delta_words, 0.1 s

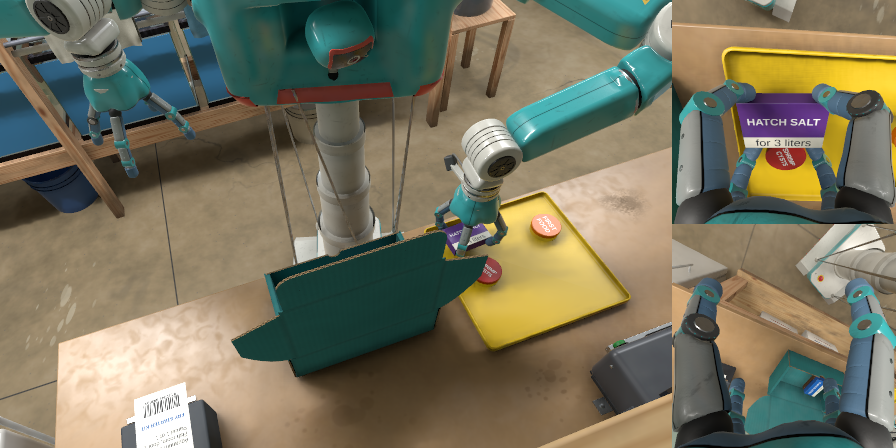R -331 474 535, 0 100 0, 100 0 2, 126, tips 0 -73 123, 72 0 123, 0 72 123, -72 0 123. L 194 707 488, 0 100 0, 40 0 92, 69, tips 0 42 123, 42 0 123, 0 -41 123, -41 0 123. Base. Camera 753, -5 80 59, 100 7 0

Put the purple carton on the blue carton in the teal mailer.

R right 0 tipaway 0 L left 20 up 43 near 19 ccw 14 close 15t500492499i488500498m500512498r512500498 B500500500
